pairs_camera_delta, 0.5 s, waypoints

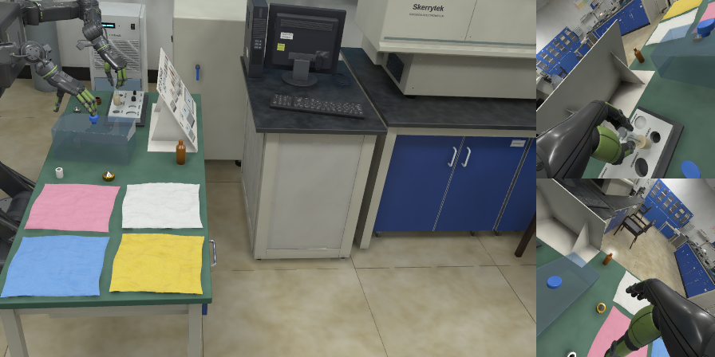R -631 -226 1799, -9 83 55, 99 2 14, 96, tips 15 -12 123, 21 106 124, 4 106 125, -13 107 122, -28 104 102. L -625 -388 2260, -8 83 55, -91 -28 29, 12, tips 15 -33 124, 24 -60 125, 6 -58 125, -10 -43 56, -22 -42 51. Base. Camera 1918, 9 -83 -55

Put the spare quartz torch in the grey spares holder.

R: position x=+0 y=+0 z=+0 rotation rx=-0.1 ry=+0.0 rz=-0.1 | L: position x=-4 y=+24 z=-16 rotation rx=-0.3 ry=+0.1 rz=+0.0 grip=-12 thumb thumb_x=+2 thumb_y=-14 thumb_z=-4 index index_x=-2 index_y=+9 index_z=-3 middle middle_x=+0 middle_y=+6 middle_z=-3 ring ring_x=+0 ring_y=+0 ring_z=+0 little little_x=+0 little_y=+0 little_z=+0
